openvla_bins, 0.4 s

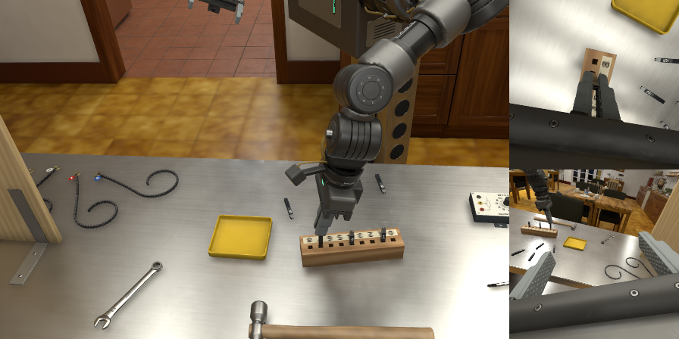R -100 -398 1234, -3 69 -72, -95 -25 -20, 110. L 124 107 922, -17 77 62, -4 -63 77, 7. Camera 771, -9 -77 -63

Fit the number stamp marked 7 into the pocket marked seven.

128 128 128 128 128 128 255 128 131 130 128 128 128 0
